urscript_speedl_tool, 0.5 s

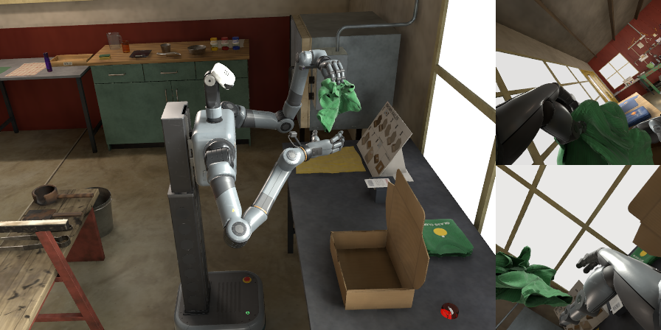R 291 800 1680, 37 -8 93, 93 -1 -37, 88, tips 17 -6 124, 28 99 125, 6 99 125, -17 99 121. L 326 630 1804, 20 65 -73, -17 76 63, 9, tips 18 -37 122, 25 -63 125, 6 -61 126, -14 -57 120. Base. Camera 1210, -2 48 87, 100 4 0

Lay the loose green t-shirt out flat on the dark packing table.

speedl(in_tool([0.000, -0.005, 0.107, 0.00, 0.01, -0.01]), a=5) # right
rq_move(21) # right
set_thumb([0.000, 0.000, 0.000]) # right
set_index([0.000, 0.000, 0.000]) # right
set_middle([0.000, 0.000, 0.000]) # right
set_ring([0.000, 0.000, 0.000]) # right
speedl(in_tool([0.000, 0.000, 0.000, 0.00, 0.00, 0.00]), a=5) # left
rq_move(255) # left
set_thumb([0.000, 0.000, 0.000]) # left
set_index([0.000, 0.000, 0.000]) # left
set_middle([0.000, 0.000, 0.000]) # left
set_ring([0.000, 0.000, 0.000]) # left
set_base([0.000, 0.000, 0.000])
